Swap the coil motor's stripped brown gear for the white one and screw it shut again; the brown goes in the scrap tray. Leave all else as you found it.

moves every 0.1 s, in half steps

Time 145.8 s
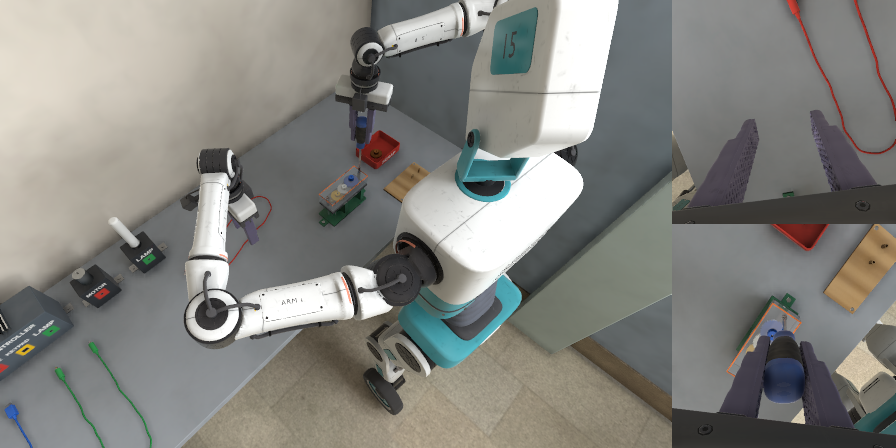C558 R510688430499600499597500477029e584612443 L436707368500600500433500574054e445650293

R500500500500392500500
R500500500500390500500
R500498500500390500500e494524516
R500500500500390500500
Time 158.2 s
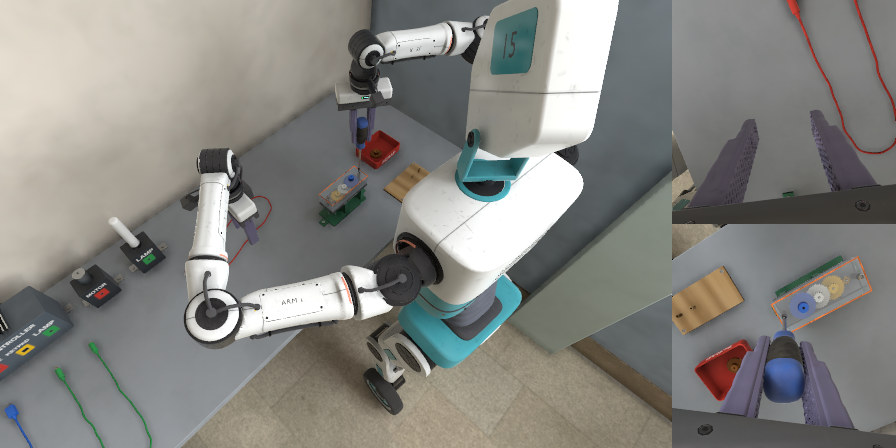C558 R510688430500600501403500475029e580634454 L436707368500600500433500574054e445650293

R500500500500388500500e500512504
R500500500500388500500
R500500500500398500500
R500508500500436500500
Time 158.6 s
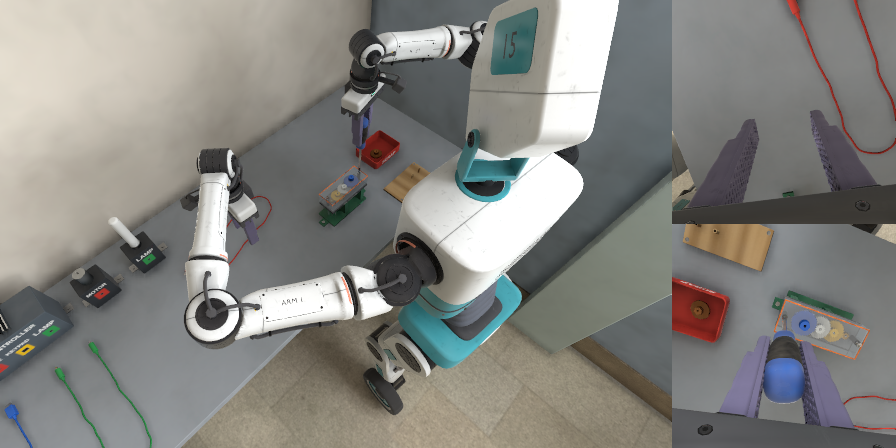C558 R510688430499600501453500412029e579637456 L436707368500600501433500574054e445650293

R500512500500486500500
R500508500500544500500
R500504500500588500500
R500502500502604499500
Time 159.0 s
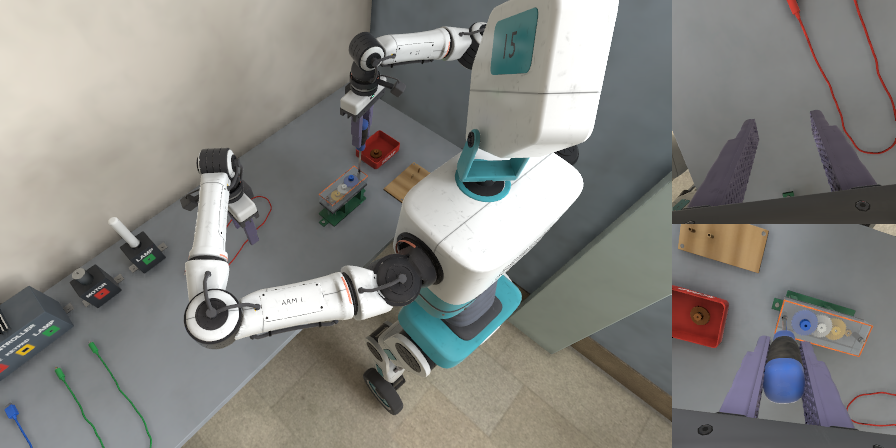C558 R510690430499600501433500426029e579637456 L436707368500600501433500574054e445650293

R500502500502606499500e504480494
R500502500500608500500
R500502500500608500500
R500502500500608500500e503480492
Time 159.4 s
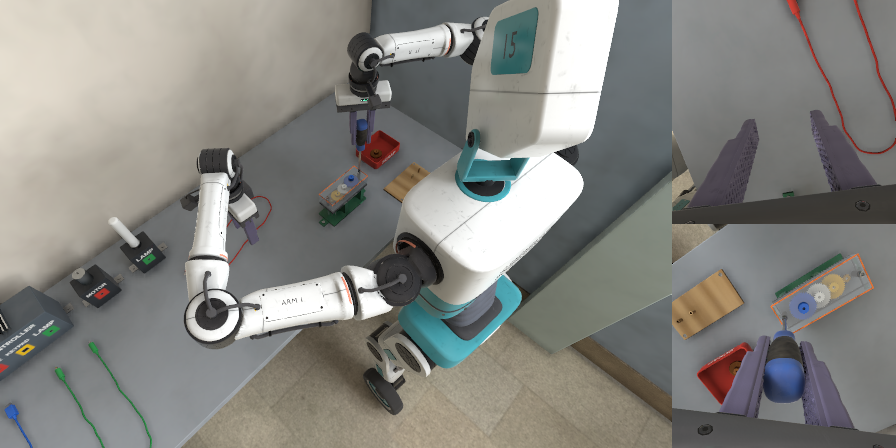C558 R510690430501600501400501500029e580633454 L436707368500600500433500574054e445650293

R500502500500608500500
R500502500502608499500
R500502500502608499500
R500502500500608500500
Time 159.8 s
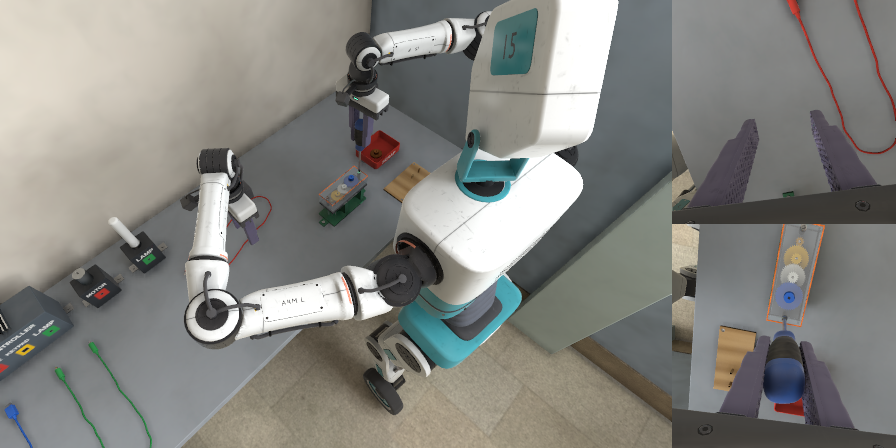C558 R510690430502600501433501574029e580629452 L436707368500600501433500574054e445650293

R500502500500608500500e507476492
R500502500500608500500
R500502500502606499500
R500502500502606499500
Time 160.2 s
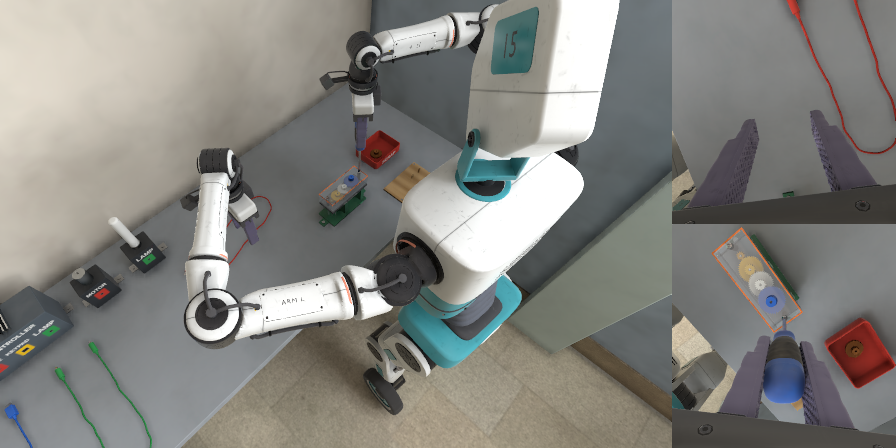C558 R510690430502600499509501600029e581624451 L436707368500600500433500574054e445650293

R500502500500608500500
R500502500500608500500e509474485
R500502500500608500500
R500502500502610499500
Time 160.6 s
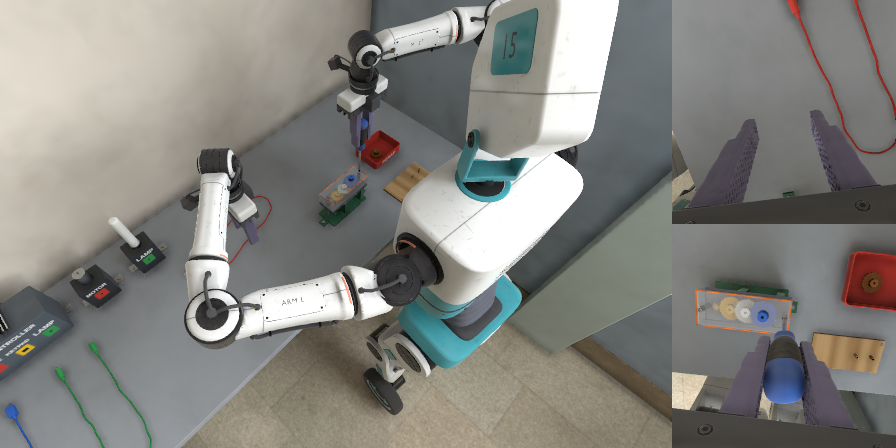C558 R510690430501600498579501561029e583619448 L436707368500600500433500574054e445650293

R500502500502602499500
R500502500500564500500
R500502500500524500500
hold
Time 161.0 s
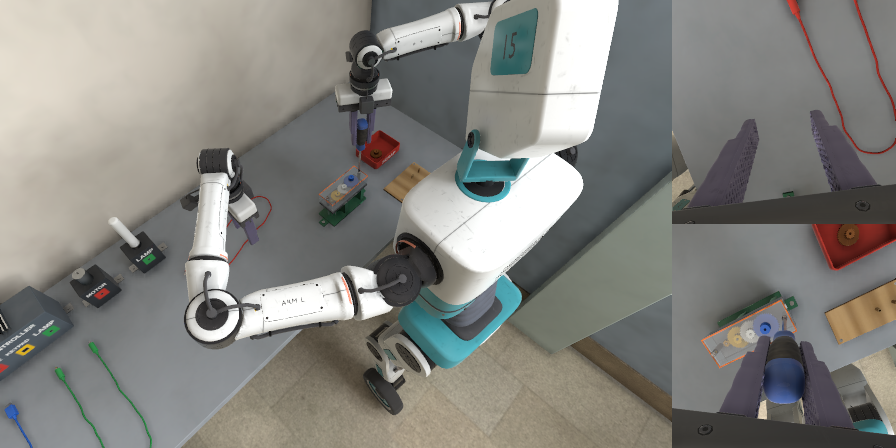C558 R510690430500600498598501517029e584616446 L436707368500600501433500574054e445650293

hold
R500494500500494500500
R500486500500484500500
R498474501500472500500
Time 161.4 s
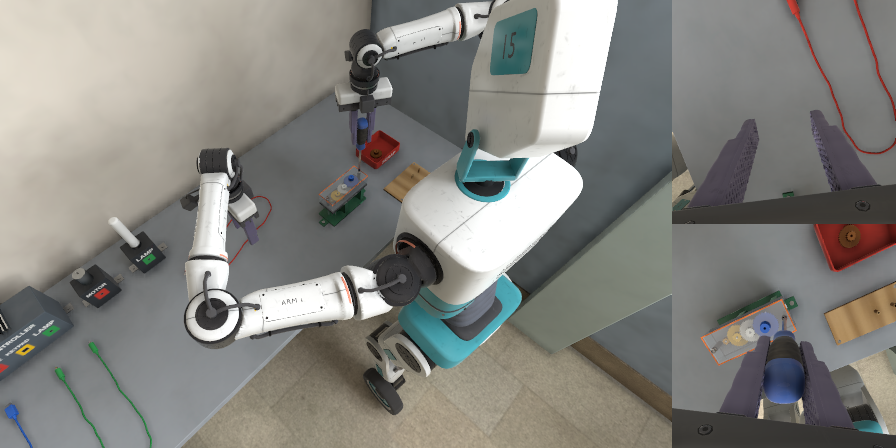C558 R510689430500600499597500523029e584616446 L436707368500600500433500574054e445650293

R497466499500456500500
R492462493500430500500
R484464485501408502500e482504495
R476478476503400501500e470508492
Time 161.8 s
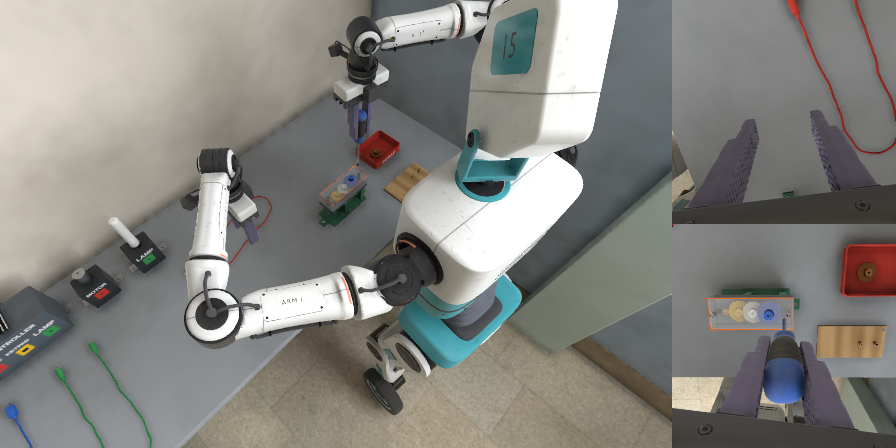C558 R508681428500600499574501567029e582617445 L436707368500600500433500574054e445650293

R467492467503396501500e460516490
R464498464500396500500e457520487
R464498464500396500500e456522485
R465500466500396500500e457522482
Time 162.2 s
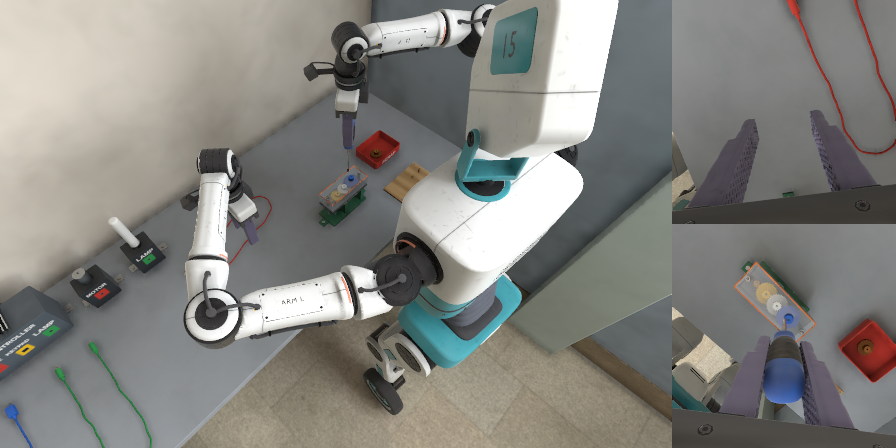C558 R501680421501600500503500600029e572621442 L436707368500600500433500574054e445650293

R465500466500396500500e458520480
R464500464500394500500e458518475
R466500463500394500500
R466500465500398500500
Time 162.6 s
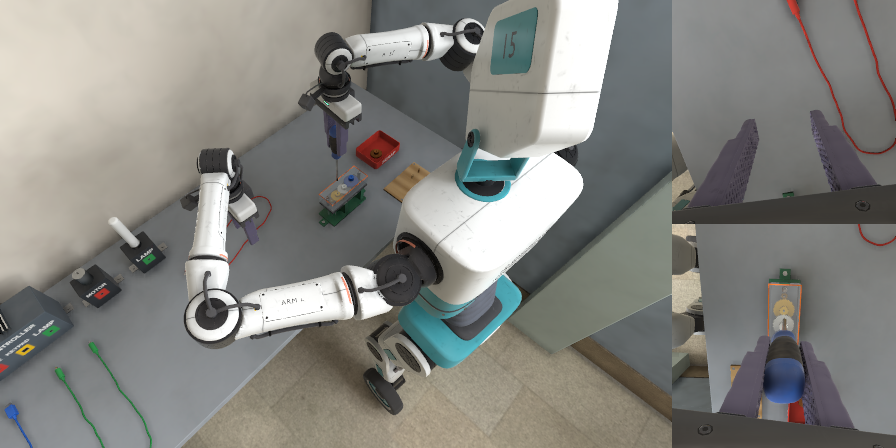C558 R493680413501600501429500571029e562625437 L436707368500600500433500574054e445650293

R467498467500402500500
R472500473500420500500
R480500480500442500500
R489500490500468500500
